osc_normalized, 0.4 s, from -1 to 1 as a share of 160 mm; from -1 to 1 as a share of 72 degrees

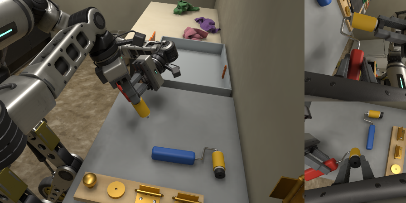R 466 -16 1027, 47 12 -88, 41 -91 10, 25. L 435 64 971, -40 -85 -33, -47 -12 87, 28. Base. Camera 587 -510 1395, -11 79 -60, 98 19 7

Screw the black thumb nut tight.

[0.000, -0.003, 0.001, 0.306, 0.075, -0.569, 0.69, 0.000, 0.000, 0.000, 0.000, 0.000, 0.000, 0.99, 0.000, 0.000, 0.000]
